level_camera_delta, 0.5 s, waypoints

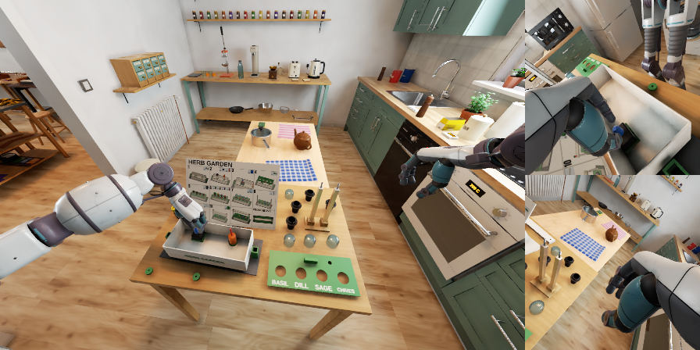R 464 370 383, 0 100 0, -6 0 100, 35, tips 21 30 153, 34 85 155, 9 86 154. L -272 627 404, 0 100 0, -91 0 42, 11, tips 21 -35 153, 23 -81 155, 9 -53 90. Base. Camera 714, 0 65 76, 100 0 0

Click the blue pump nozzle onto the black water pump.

R500500500500500500501t500500500i500500500 L500491500500500500501t500500500i500501500m499499502 B500500500
